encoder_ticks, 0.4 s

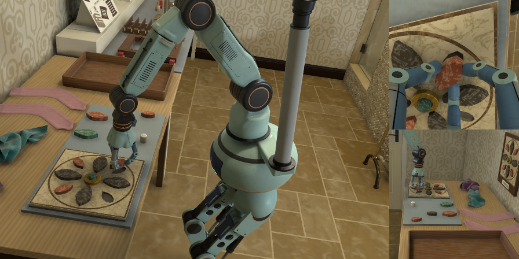R joints -10 28 114 -7 30 -105, 424 67 66, 1 -4 -100, -51 86 -4, 30, tips 0 -28 146, 18 10 145, -18 10 145. Torso joints 271. Base. Camera 503 1180 921, -24 -81 -53, -97 21 12
1937,2363,3350,1964,2387,858,30,0,-28,146,18,10,145,-18,10,145,271,0,0,2048

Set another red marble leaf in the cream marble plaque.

1938,2366,3357,1968,2370,848,15,0,-13,141,13,0,141,-14,0,141,271,0,0,2048
